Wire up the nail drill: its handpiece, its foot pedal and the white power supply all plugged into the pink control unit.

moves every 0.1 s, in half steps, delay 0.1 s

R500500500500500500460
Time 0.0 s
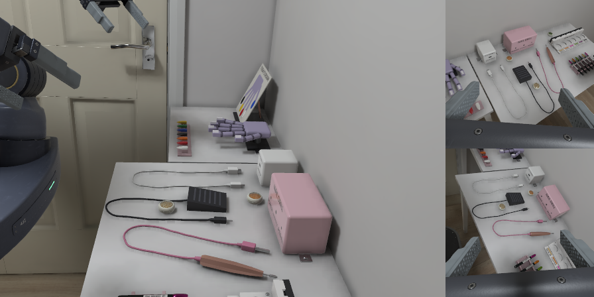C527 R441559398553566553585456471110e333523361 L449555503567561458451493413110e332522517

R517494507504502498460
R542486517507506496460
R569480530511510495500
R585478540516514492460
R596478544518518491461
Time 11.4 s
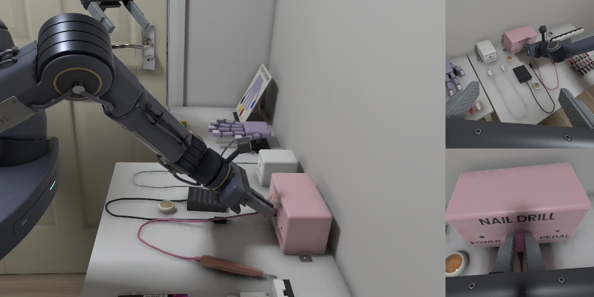C527 R535634441580560508511500401014e454543392 L449556503567561458451493413110e332522517

hold
hold
R490488498
R474468497e479468499
R450450498500502500500
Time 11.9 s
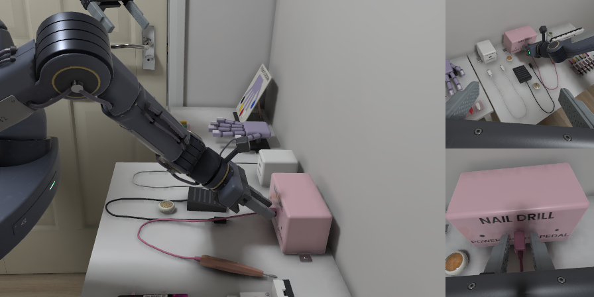C527 R534633440580560508511500401028e453542392 L449556503567561458451493413110e332522517

R428444500501506502500
R412454504501508502497
R402470509501508502500
R397494509499508503500
R398514511499508503500
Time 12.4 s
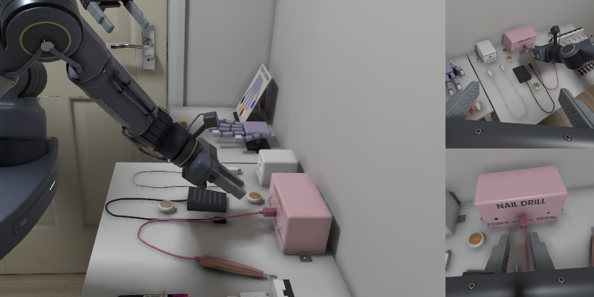C527 R516622441580560505506500400028e444529391 L449556503567561458451493413110e332522517

R415526509499506503500
R432532507501504502500
R455524505
R479512502500502500500
R495502498
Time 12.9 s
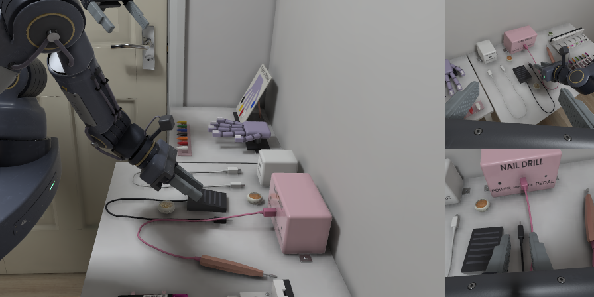C527 R496627444579561502502501400025e443528396 L449556503567561458451493413110e332522517

hold
hold
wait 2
R500500500
hold
hold
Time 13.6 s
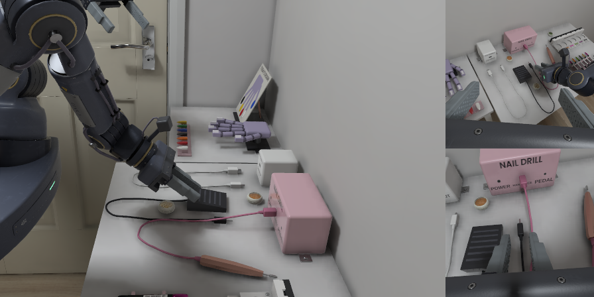C527 R495628444579561501501500400025e444529397 L449556503567561458451493413110e332522517

hold
R521518498500500500497
R545538500
R551548499
R542542499
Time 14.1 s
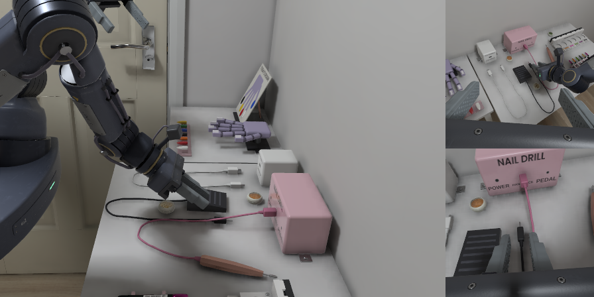C527 R501633444579562501501500400023e447533398 L449556503567561458452493413110e332522517

R531538500
R522532500
R513526500
R509518500
R504510498
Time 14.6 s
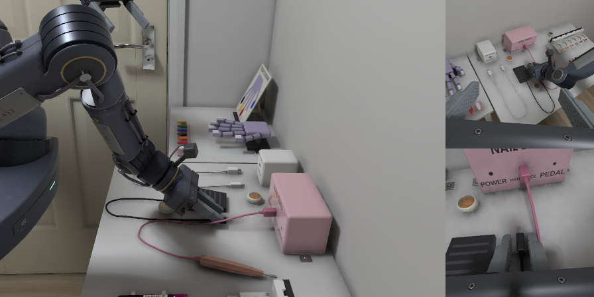C527 R508642444579562501501500400022e453542399 L449556503567561458452493413110e332522517

R499502498
hold
R497498499500500500478
hold
hold
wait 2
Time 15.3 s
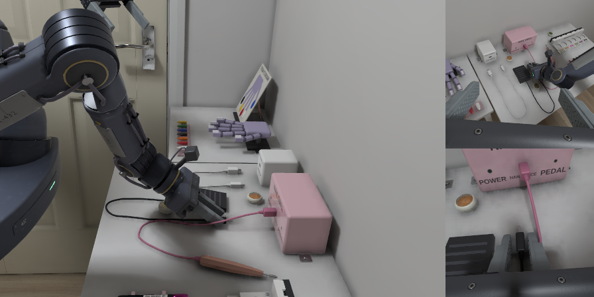C527 R509643444579562501501500400022e454543400 L449556503567561458451493413110e332522517

hold
hold
hold
R499480498
R500462496
R503442492500498500500e470452486
